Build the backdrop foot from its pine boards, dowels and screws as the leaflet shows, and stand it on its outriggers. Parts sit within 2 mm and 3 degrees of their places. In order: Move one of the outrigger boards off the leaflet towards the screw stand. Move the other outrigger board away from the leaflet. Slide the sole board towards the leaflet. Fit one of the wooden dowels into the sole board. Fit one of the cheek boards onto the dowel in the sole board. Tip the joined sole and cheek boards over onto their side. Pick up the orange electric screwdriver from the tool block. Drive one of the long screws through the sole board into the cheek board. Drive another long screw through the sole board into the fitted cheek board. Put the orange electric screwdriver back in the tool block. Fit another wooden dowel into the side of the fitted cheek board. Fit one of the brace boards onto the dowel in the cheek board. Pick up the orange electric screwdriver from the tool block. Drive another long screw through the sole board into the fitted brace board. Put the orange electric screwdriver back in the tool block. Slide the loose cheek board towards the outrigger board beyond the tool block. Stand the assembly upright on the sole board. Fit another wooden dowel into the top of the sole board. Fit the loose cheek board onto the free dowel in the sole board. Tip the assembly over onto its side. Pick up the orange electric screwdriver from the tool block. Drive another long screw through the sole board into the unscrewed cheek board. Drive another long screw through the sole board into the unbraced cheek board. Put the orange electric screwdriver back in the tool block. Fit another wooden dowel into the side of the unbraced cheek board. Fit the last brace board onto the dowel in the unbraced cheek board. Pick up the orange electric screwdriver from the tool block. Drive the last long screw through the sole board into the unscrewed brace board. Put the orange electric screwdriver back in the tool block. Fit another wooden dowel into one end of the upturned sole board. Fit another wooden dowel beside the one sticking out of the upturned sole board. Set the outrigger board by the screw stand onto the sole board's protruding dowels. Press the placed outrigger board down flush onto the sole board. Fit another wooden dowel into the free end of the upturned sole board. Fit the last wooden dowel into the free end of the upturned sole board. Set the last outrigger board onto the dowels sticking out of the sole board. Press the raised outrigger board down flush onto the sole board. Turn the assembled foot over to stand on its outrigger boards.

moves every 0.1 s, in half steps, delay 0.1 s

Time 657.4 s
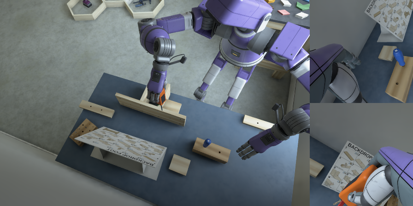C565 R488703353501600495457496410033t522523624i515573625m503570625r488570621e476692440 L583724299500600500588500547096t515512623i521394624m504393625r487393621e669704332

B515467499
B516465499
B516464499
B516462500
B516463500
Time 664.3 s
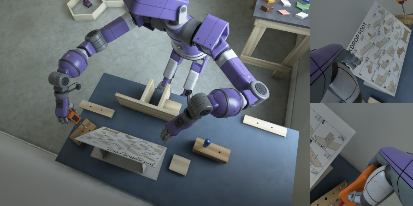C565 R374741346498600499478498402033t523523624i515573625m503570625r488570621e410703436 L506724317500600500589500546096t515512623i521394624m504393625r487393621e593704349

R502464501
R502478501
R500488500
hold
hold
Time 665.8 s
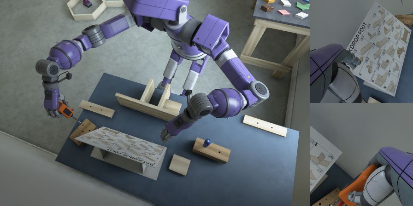C565 R374718345498600499479499402033t523523624i515573625m503570625r488570621e411691432 L506724317500600500589500546096t515512623i521394624m504393625r487393621e593704349

hold
B498499501
B493494505
B486488512
B478482518
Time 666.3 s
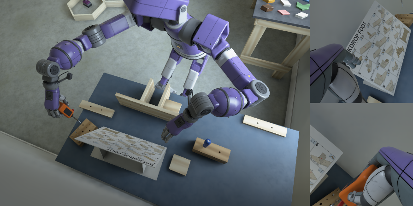C565 R375719346498600499480499402033t523523624i515573625m503570625r488570621e412691434 L508724320500600500588500548096t515512623i521394624m504393625r487393621e595704354

B472476522
B467471526
B464468529
B461466531
B461465532
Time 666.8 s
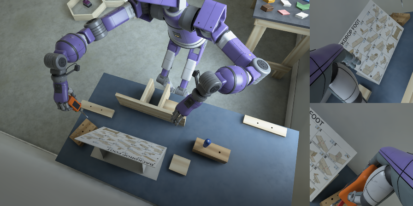C565 R385718356498600499490499400033t523523624i515573625m503570625r488570621e413691447 L520724344500600500582500557096t515512623i521394624m504393625r487393621e603704386

B461464532
B462466531
B464469529
B469473525
B475478520
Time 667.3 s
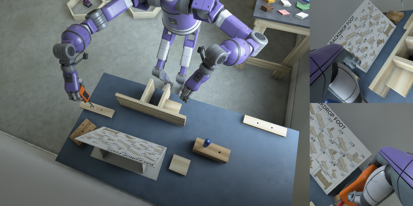C565 R395718369499600498502498400033t523523624i515573625m503570625r488570621e412691461 L531723372500600500575500566096t515512623i521394624m504393625r487393621e608704422

B481484516
B488490510
hold
hold
hold
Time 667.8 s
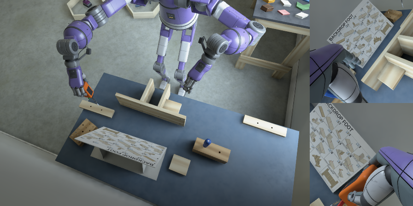C565 R398718372499600498505498400033t523523624i515573625m503570625r488570621e411691465 L533723379500600500573500568096t515512623i521394624m504393625r487393621e608704433

hold
hold
L487506500500498500500t500494501i500502501m500503500r500503500
L473516495500496500500t500488501i500508501m500508500r500508500
L451530489500494500500t500485501i500511501m500513500r500512500
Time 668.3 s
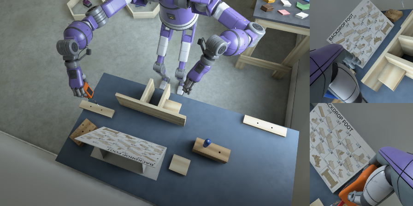C565 R398718371499600498505498400033t523523624i515573625m503570625r488570621e411691465 L531725379500600500573500569096t515508624i521395625m504395625r487395622e608705432

L434540488500492500500t500488500i500512500m500513500r500512500
L422546486500492500500t500488500i500512500m500512500r500512500
L421546485499490502500t500488500i500512500m500512500r500512500
L417548486499490502500t500494500i500512500m500512500r500512500
L420548486498490499500t500495500i500510500m500511500r500511500
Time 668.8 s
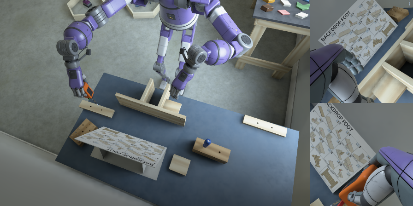C565 R398718371499600498505498400033t523523624i515573625m503570625r488570621e411691465 L510738374500600500566500575055t515487624i521418625m504417625r487416622e591715421

L420548486498490499500t500497500i500505500m500505500r500505500
L420548486499490502500i500503500m500503500r500503500
L420548486499490502500t500501500i500501500m499500500
L420548486499490502500t501491499i500507499m500504500
L422546486499492502500t500498500i500501500m500501500e430516490
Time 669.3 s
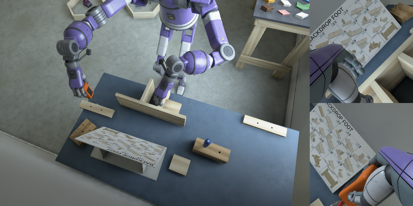C565 R398718371499600498505498400033t523523624i515573625m503570625r488570621e411691465 L487751370500600500558500581044t515484624i521425625m504424625r487423622e570723416

L427544487500492500500t500491499i500504500m500503500
L445532490500492500500t499503500i500497500m500499500
L467520495t500503500
L484510497497498500500i500497500
hold
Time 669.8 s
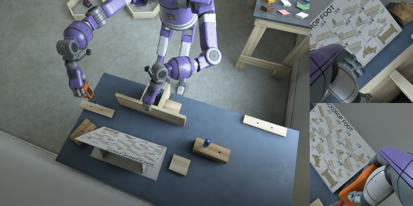C565 R398718371499600498505498400033t523523624i515573625m503570625r488570621e411691465 L474759368500600501554499584042t515482624i521425625m504424625r487423622e558725415

hold
hold
L502510501
L502520501
L501536498
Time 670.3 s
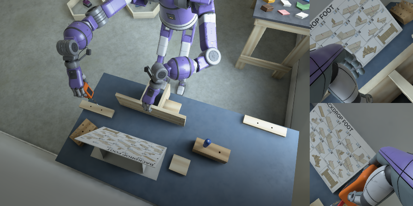C565 R398718371499600498505498400033t523523624i515573625m503570625r488570621e411691465 L474761368500600500554500584044t515483624i521424625m504424625r487423622e557726415

L501550498
L500558500
L500558500
L500552503
L500544503
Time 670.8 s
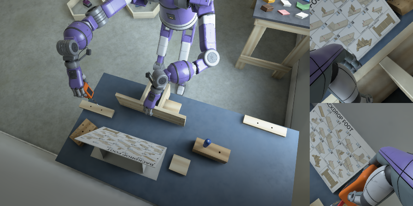C565 R398718371499600498505498400033t523523624i515573625m503570625r488570621e411691465 L474774368500600500554500584044t515483624i521424625m504424625r487423622e557731418

L500528500
L500516500
hold
hold
hold
hold
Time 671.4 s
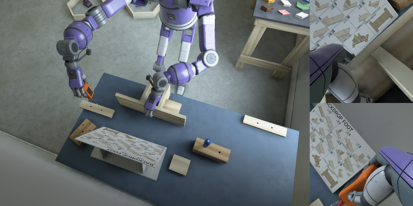C565 R398718371499600498505498400033t523523624i515573625m503570625r488570621e411691465 L474780368500600500554500584044t515483624i521424625m504424625r487423622e557734419

hold
L501498498
hold
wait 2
Lt500495500i500505500m500505500r500505500
hold
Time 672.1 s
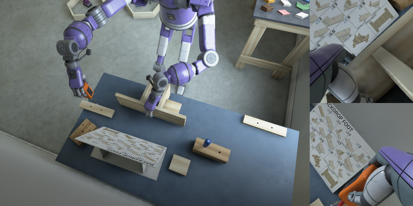C565 R398718371499600498505498400033t523523624i515573625m503570625r488570621e411691465 L474780368500600500554500584042t515482624i521425625m504425625r487424622e557734419

Lt500495500m500505500r500505500
Lt500496500i500504500m500505500r500505500
Lt500497500i500504500m500505500r500505500
Lt500497500i500504500m500505500r500505500
Lt500496500i500504500m500505500r500505500
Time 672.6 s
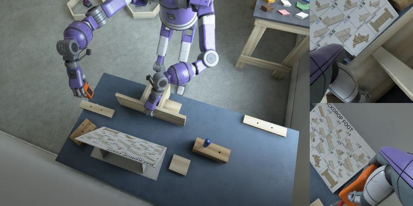C565 R398718371499600498505498400033t523523624i515573625m503570625r488570621e411691465 L474780368500600500554500584027t515475624i521432625m504434625r487432622e557734419

Li500504500m500505500r500505500
Lt500496500i500504500m500505500r500505500
Lt500496500i500505500m500505500r500505500
Lt499496500i500499500m500501500r500505500
Lt499496500i500499500m500499500r500505500
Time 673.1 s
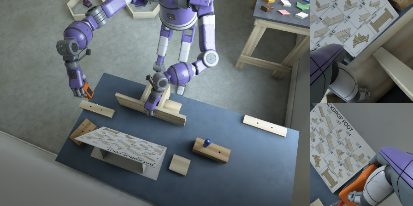C565 R398718371499600498505498400033t523523624i515573625m503570625r488570621e411691465 L474780368500600500554500584017t515470624i521436626m504439626r487440622e557734419

Lt499500500i500501500m500501500r500504500
Lt502481493i499514496m500508497
Lt505463481i499525490m501514493r501507497
Lt508452469i499531485m501518491r501510496
hold
Lt507453470i499531485
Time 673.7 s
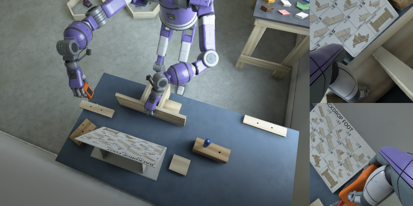C565 R398718371499600498505498400033t523523624i515573625m503570625r488570621e411691465 L474780368500600499554500584012t516466623i520438625m504440625r487443622e557734419

hold
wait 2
L500488500
L502476501e504486493
L500452503493498505500e513482491
L499434504485498508500
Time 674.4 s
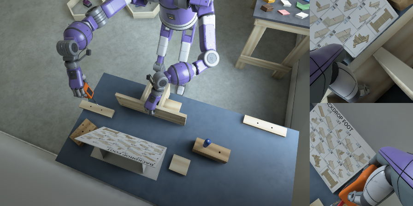C565 R398718371499600498505498400033t523523624i515573625m503570625r488570621e411691465 L474776368499600498554502584012t516467624i520438625m503441625r487445621e559732418

L502424507475500510500
L505426512464500514500t505452468i500530485m501515493r501505498
L508438518460500516500t503451468m501514493r501502499
L509450521459500517500r501500500
L509456521459500517500
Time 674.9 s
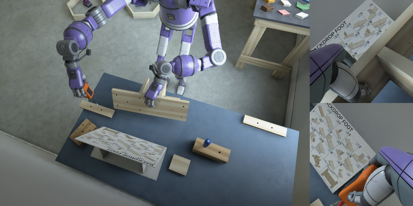C565 R398718371499600498505498400033t523523624i515573625m503570625r488570621e411691465 L475760370487594469552533579012t519468624i520439625m502444624r488448620e567733420

L509462523457500516500m502512494r500503499
L510468525456498517500e529528530
L512474526457500519500e525532535
L512482529456500517500t502451467r500501499e524536539
L514488530456500517500e520538544
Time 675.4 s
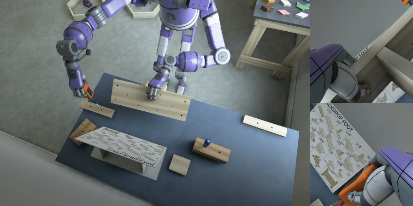C565 R398719371499600498505499400033t523523624i515573625m503570625r488570621e411691465 L478752376471566431541574554012t518468624i520439625m503444624r488448620e577744431

L514492530456500517500e515536544
L515496532453498518500r501504499e512534542
L515504537453500518500e506532539
L517506538456500517500e501526533
L517512541457500516500t502451469i499528486r500503499e495520524
